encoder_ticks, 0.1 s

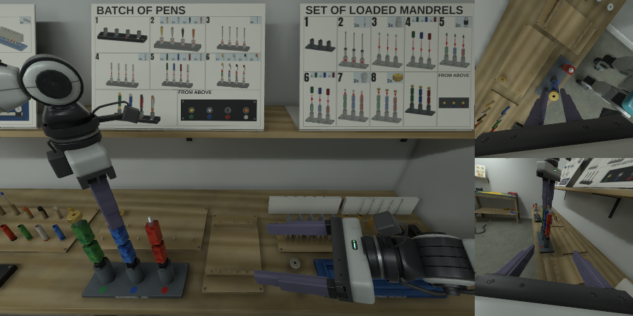R joints 114 52 -143 121 -131 -19 30, 422 -35 1000, 23 91 -34, 97 -24 0, 100. L joints 122 54 -110 104 109 -92 3, 440 277 1052, 0 0 -100, -68 -73 0, 34. Torso joints 375. Base. Head 4 31. Camera 160 6 1367, 85 6 -52, 7 -100 0
3346,2641,418,3429,562,1827,2393,100,3432,2667,793,3231,3285,1006,2087,34,375,0,0,2048,2095,2401

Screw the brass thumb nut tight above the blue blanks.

3346,2641,418,3429,562,1827,2393,100,3454,2661,764,3230,3297,1020,2406,34,375,0,0,2048,2095,2401
